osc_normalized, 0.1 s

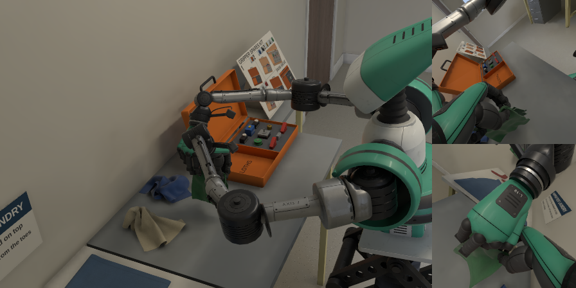R 592 23 983, -1 -1 -100, -1 100 -1, 0, tips 17 43 123, 24 57 125, 7 56 124, -11 43 56, -22 42 51. L 510 23 980, -1 1 -100, 1 100 1, 0, tips 15 -42 123, 24 -57 125, 7 -57 125, -10 -43 56, -22 -42 51. Base. Camera -58 1129 1838, 40 -76 -51, -90 -43 -6

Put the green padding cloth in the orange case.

[0.000, 0.002, 0.000, 0.000, 0.000, 0.000, 1.00, 0.000, 0.000, 0.000, 0.000, 0.000, 0.000, 0.000, 0.000, 0.000, 0.000, 0.000, 0.000, 0.000, 0.000, 0.000, 0.001, 0.003, 0.001, 0.000, 0.000, 0.000, 1.00, 0.000, 0.000, 0.000, 0.000, 0.000, 0.000, 0.000, 0.000, 0.000, 0.000, 0.000, 0.000, 0.000, 0.000, 0.000, 0.000, -0.055, 0.000]
